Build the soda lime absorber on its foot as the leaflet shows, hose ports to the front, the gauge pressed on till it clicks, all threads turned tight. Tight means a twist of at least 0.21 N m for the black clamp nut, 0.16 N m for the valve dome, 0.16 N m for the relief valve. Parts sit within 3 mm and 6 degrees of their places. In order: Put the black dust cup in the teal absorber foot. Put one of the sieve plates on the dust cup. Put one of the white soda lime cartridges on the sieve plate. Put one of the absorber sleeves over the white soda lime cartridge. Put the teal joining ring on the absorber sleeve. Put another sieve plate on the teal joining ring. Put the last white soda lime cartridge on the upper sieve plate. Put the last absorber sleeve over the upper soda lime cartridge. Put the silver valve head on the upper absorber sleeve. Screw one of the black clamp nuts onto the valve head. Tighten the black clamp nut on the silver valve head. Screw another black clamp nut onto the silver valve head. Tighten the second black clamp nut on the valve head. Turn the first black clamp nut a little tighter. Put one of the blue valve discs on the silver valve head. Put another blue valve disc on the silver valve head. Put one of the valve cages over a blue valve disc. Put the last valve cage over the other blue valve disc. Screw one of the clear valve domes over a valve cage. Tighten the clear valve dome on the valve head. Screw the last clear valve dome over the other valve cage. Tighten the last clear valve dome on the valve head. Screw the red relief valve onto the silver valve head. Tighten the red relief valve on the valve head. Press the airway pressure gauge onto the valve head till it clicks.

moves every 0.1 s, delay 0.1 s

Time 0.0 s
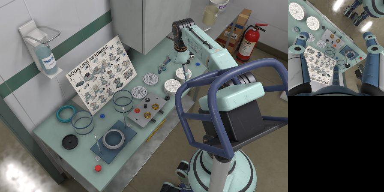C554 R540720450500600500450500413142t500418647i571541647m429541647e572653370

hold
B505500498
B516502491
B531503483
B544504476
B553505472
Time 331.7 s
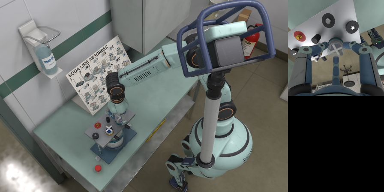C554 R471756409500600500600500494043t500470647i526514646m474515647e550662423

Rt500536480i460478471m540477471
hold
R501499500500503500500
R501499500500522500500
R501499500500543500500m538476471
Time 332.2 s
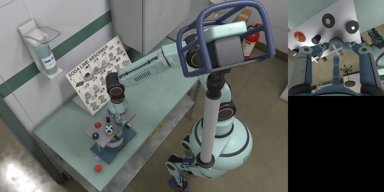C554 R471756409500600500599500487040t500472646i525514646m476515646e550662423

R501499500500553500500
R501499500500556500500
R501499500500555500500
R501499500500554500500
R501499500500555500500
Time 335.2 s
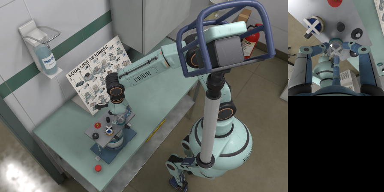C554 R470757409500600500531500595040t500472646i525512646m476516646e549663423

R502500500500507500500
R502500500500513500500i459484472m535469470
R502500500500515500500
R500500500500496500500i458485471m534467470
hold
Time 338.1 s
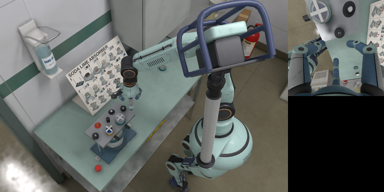C554 R486755434497600502476497597064t500460646i534520646m465520646e566656429

R526518542503463500500
R526518542504462500500
R526517543504461500500
R525517543504462500500
R523517544504466500500
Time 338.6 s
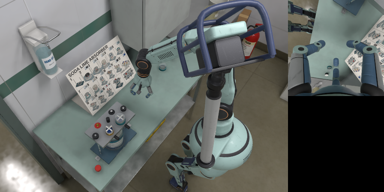C554 R500764457494600504419492558064t500460646i534520646m465520646e572655431

R523518545504469500500
R523519545504473499500
R523518544504479499500
R524519543503486499500
R526519541502493500500
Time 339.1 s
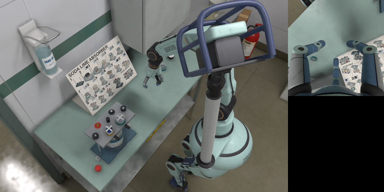C554 R513775481492599506402491516064t500460646i534520646m465520646e570657436

R529520539501497500500
R531520539
R530520538
R528520540501501499500
R523519543
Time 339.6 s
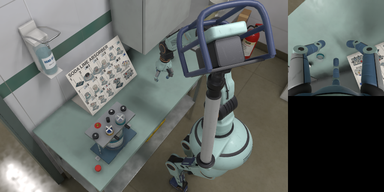C554 R529785502491599506401490513064t500460646i534520646m465520646e567661448

R518517546
R512516549
R507515550
R503514549
R501513546
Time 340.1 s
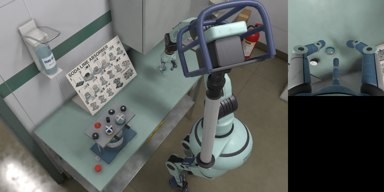C554 R536794529492599506401491513064t500460646i534520646m465520646e563671467

R499513539
R498513531
R497513520
R498511512
R499506506
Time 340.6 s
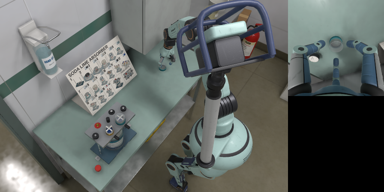C554 R535800543492599506401491514064t500460646i534520646m465520646e561681479

hold
hold
hold
R499501500
R498503501
R497504501501499500500
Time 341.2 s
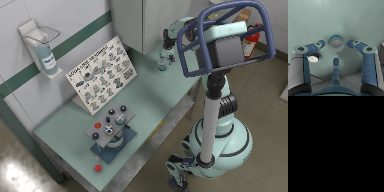C554 R535801544492599507401491514064t500460646i534520646m465520646e561682479

R497505501
R498505500
R499506500
R500506500
R500506500
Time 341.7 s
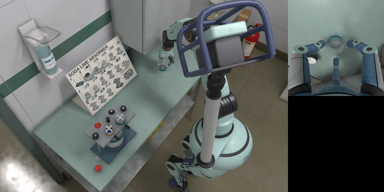C554 R534804544492599507401491513064t500460646i534520646m465520646e560683480

R500505500
R499505501
R499506501
R499506500
R500505500
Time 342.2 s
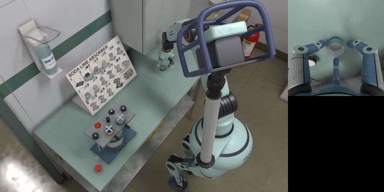C554 R533807545492599507401491513064t500460646i534520646m465520646e559685482

R500504500
hold
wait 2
Rt500505500i497498500m504497500
hold
Rt500505500i497498500m504497500
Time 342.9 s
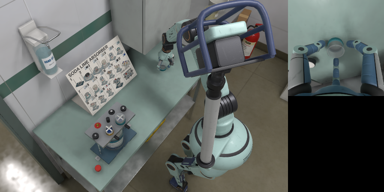C554 R533808545492599507401491513060t500462646i533519646m467519647e559685482

Rt500505500i497498500m504498500
Rt500505500i497498500m504498500
Rt500505500i497498500m504498500
Rt500505500i497498501m504498500
Rt500499500i497498501m499500500
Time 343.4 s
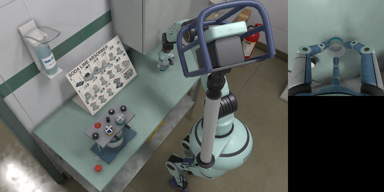C554 R533808545492599507401491513048t500469647i528516646m472517647e559685482

Ri496498500m499500500
Rt500503499i497498499m504497499
Rt500511497i490494496m513493496
Rt500517494i483490492m520489492
Rt500518493i480488490m522487490
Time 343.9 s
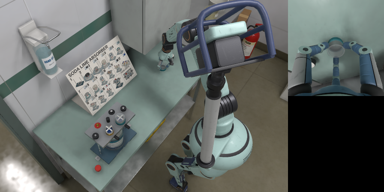C554 R533808545492599507401491513044t500471646i526515646m473516647e559685482

Ri480489491
hold
hold
hold
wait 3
R500491499503500504500
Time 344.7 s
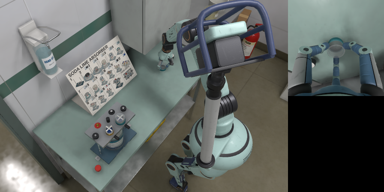C554 R533808545492599507401491513043t500471646i525515646m474516646e559685482

R500482497505500507500
R499479491504499504500
R496480485501496501500
R491481475501491499500
R488482465501486497500
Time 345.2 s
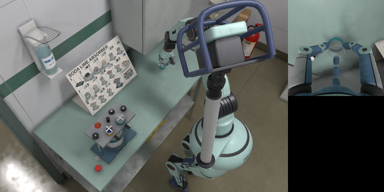C554 R531798538485598512401485505043t500471646i525515646m473516646e562676473

R486481457501481496500
R484482453501478496500
R481482452501476496500
R478481453501474495500
R477480454501472495500
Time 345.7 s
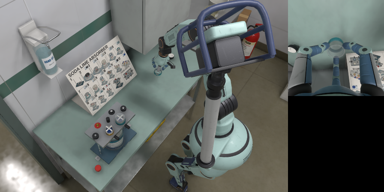C554 R522788513489599510407493464043t500471646i525515646m473516646e562665455

R475478456500469495500
R474477458500467495500
R473476459500465495500
R472476459500463495500
R473477459499463495500
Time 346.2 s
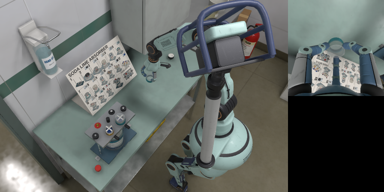C554 R508775489493600507447502415043t500471646i525515646m473516646e564660442

R473478458499463495500
R473478457499463496500
R474479456498463497500
R475480456497464497500
R475479456497464497500
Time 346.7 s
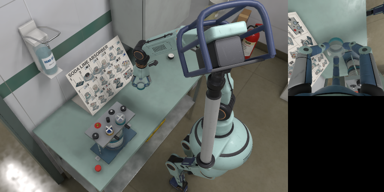C554 R494763466498600502514503401043t500471646i525515646m473516646e564658435

R475479456497464497500
R476479456497464497500
R476478456496464498500
R476478456496466498500
R476478456496467498500
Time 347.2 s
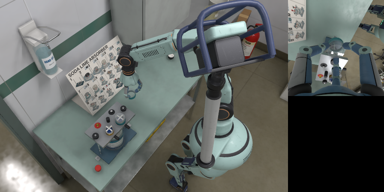C554 R481751441504600498573496432043t500471646i525515646m473516646e559659431

R477481455496470499500
R477484454496472499500
R477488453496475499500i482489492
R476491452496478500500
R477495452496481500500
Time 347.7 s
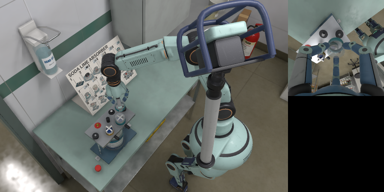C554 R468743416508600495597492478043t500471646i525515646m473516646e547664425

R479499455497485500500
R481503461498491500500
R485506469
R490509479
R494510487
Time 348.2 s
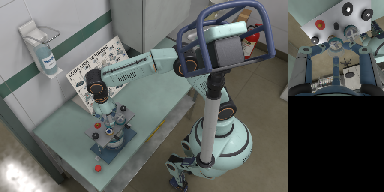C554 R459745397509599494599491493043t500471646i525515646m473516646e537670417

R497506493
hold
hold
hold
R500501501
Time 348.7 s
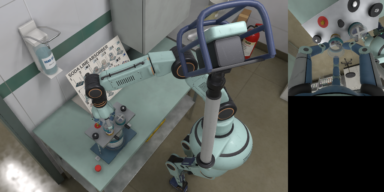C554 R458746395509599494599491493043t500471646i525515646m473516646e536671417

R501504501
R501505500
R501505500
R500506500
R500506500
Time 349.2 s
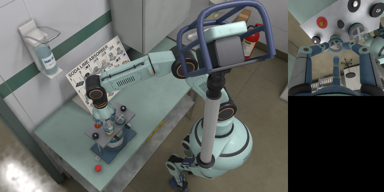C554 R458749395509599493599491492043t500471646i525515646m473516646e536671417

R500506500
R500505500
R500505500
R500505500
R500506500
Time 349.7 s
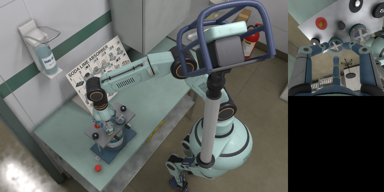C554 R458752395509599493599491492043t500471646i525515646m473516646e535671417

R500506500
R500505500
R500505500
R500505500
R500504500
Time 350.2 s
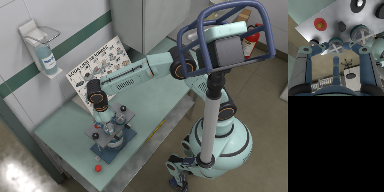C554 R458755395509599493599491492043t500471646i525515646m473516646e534672417

R500503500
R500502501i482491493m522488490
R500502501
R500500501
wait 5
Rt500510497i489494496m514492495
Rt500502500i498499500m503499500
Rt500498500i501501500m499501500
R500500501501499501500t500496500i503502500m497502500
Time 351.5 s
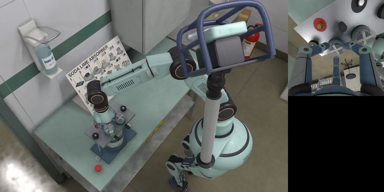C554 R458755395508599494599491492045t500471646i525515646m472517647e534672417

R502499500503496505500t500492500i507504500m494503500
R503498498505494508500t500503500i498498500m500499499
R502498499504497506500t500504500i497497500m501499499
Ri497497500m501499499
R500500500t500499500i497498500m499500500
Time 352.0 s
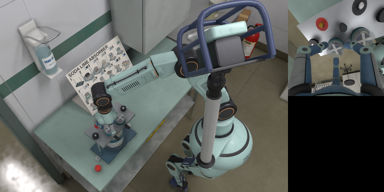C554 R459755395500600499600500498048t500469647i526515646m469518646e539669416

Ri496498500
hold
Rt500508498i493496497m508495498
Rt500522492i477487488m525486490
R500500499500499500500t500532484i464480474m537479478
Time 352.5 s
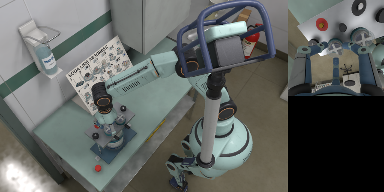C554 R459755395500600499600500498044t500470646i523513646m472516646e539669416

Rt500534482i462478470m538478475
Rt500533482i462478471
hold
Rt500532483
Rm537477475
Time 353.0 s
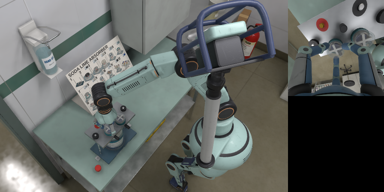C554 R458755395500600500600500498040t500472645i522512645m474517645e539669416

hold
R500500499500512500500
R501500499500534500500
R501500499500549500500
R501500499500554500500
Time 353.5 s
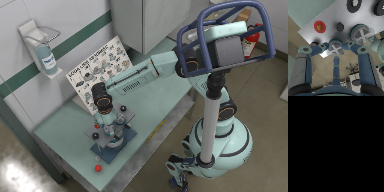C554 R459755395500600500594500466040t500472645i522512645m474517645e539669416

R501500499500555499500
R500500499500555499500
R500500499500554500500i462480472m536476475
R500500499500554500500
R500500499500554500500
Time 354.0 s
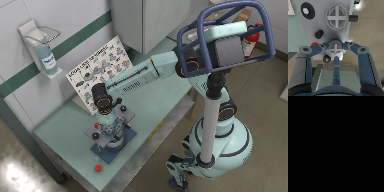C554 R459755394500600500519500402040t500472645i522512645m473517645e539669416

R499500499500554500500
R499500499500554500500
R499500499500555500500
R498500500500554500500
R498500500500553500500
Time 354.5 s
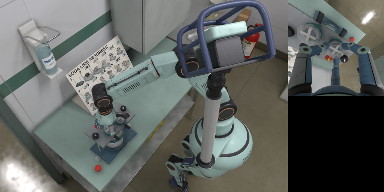C554 R459755394500600500425500434040t500472645i522512645m473517645e539669416

R499500501500553500500
R499500501500554500500
R499500501501555500500
R499500501501555500500
R499500502500554500500
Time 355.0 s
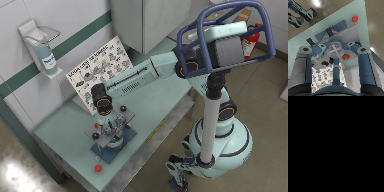C554 R458755394500600500404500529040t500472645i522512645m473517645e538669416

R499500502500553500500
R500499502500554500500i462481472m535475475
R501499502500554500500
R501499502500554500500
R501499502500554500500
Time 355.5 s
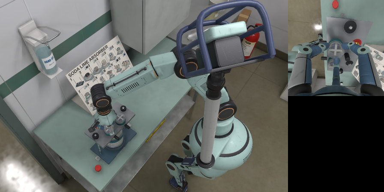C554 R458755394500600500475501597040t500472645i522512645m474517645e538669416

R502499502500554500500
R502499502500554500500
R502499501500554500500
R502499501500554499500
R502499500500542499500t500517493i478489489m520486490
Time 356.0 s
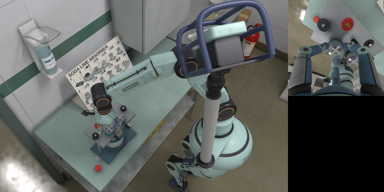C554 R458755395500600499570500571040t500472646i522512645m473516645e538669416

R502499500501521500500t500499500i499500500m501500500
Rt500498500i502501500m499501500
R501500499500500500500t500497500i503502500m497502500
R500500499500487500500t500496500i507505500m495503500
R500500500500465500500t500495500i508506500m495502500
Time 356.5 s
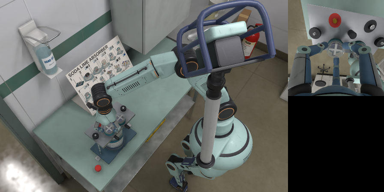C554 R458755395500600500586500551048t500468646i526514646m471518645e538669416

R500500500500450500500i506504501m498500501
R500500500500446500500m500499501
R500500500500445500500
R500500500499445500500
R500500500499445500500t500500501
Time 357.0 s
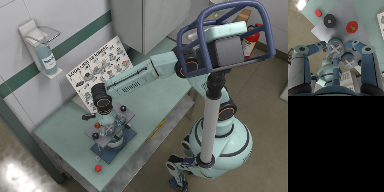C554 R458755395500600500510500600058t500463646i533519647m468519646e538669416

R500500500500445500500
R500500500500445500500
R500500499500446500500
R500500500500446500500
R500500500500446500500
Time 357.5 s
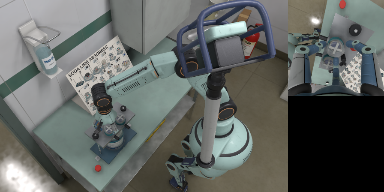C554 R458755395500600500419500559058t500463647i533519647m468519646e538669416

R500500500500445500500
R500500500500446500500
R500500500500446500500
R500500500500446500500
R500500499500446500500
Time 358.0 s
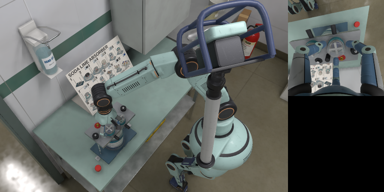C554 R458755395500600500408500461058t500463647i533519647m468519646e538669416

R500500499500445500500
R500500500500445500500
R500500500500446500500
R500500500500445500500
R501500500500445500500
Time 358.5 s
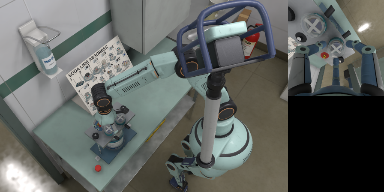C554 R458755394500600500486500401058t500463647i533519647m468519646e538669416

R501500500500445500500
R500500500500445500500
R500500499500446500500
R500500499500447500500
R500500500500446500500t500506500i495497500m504498500
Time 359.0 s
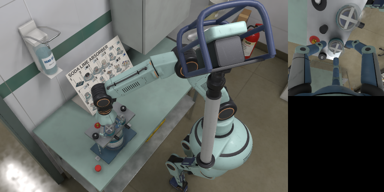C554 R458755394501600500578500438058t500463647i533519647m468519646e538669416

R500500500500445500500
R500500500499457500500t500506500i495497500m504498500
R500500500499480500500t500506500i495497500m504497500
R500500500500496501500t500501500i495497500m504497500
Ri499500499m504497500
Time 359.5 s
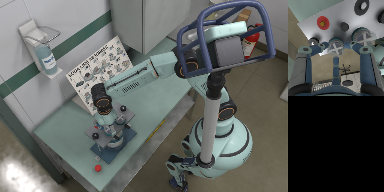C554 R458755394501600500600499502045t500470647i527516647m473516647e538669416

R500500500500500500500t500509497i491495496m508495497
R500500500t500524490i475485487m523487488
Rt500534482i462478474m536479475
Rt500536480i459476470m539477471
Rt500535481m538477472
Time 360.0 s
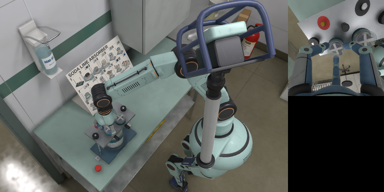C554 R458756394500600500600500503041t500472646i525515646m476515646e538669416

Ri460476471
R501499500500504500500
R501499500500523500500
R500499500500543500500
R500499500500552500500
